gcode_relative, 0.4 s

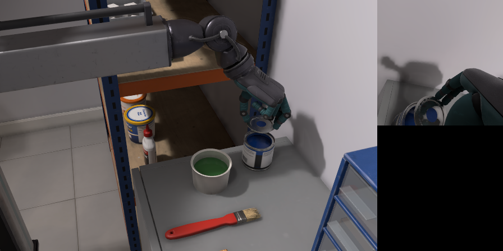R 119 878 130, 1 0 -100, 52 85 1, 51, tips 16 13 122, 23 79 123, 6 79 123, -8 28 65, -17 30 57. Camera 716 528 629, -76 22 -61, 29 96 0

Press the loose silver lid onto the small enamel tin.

G91 G1 X-0.9 Y0.1 Z-4.5 A0.0 B0.0 C0.0 S36.3
